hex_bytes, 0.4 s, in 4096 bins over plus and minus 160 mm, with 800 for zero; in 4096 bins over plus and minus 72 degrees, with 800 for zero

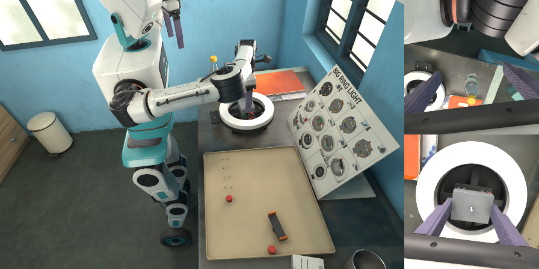R 118 684 842, 0 100 0, 10 0 -100, 77. L -169 447 1037, 0 100 0, -41 0 91, 128. Base. Camera 789, -8 71 70, 99 11 0

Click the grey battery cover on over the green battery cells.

801800861800800800791800800800800800800000800800800
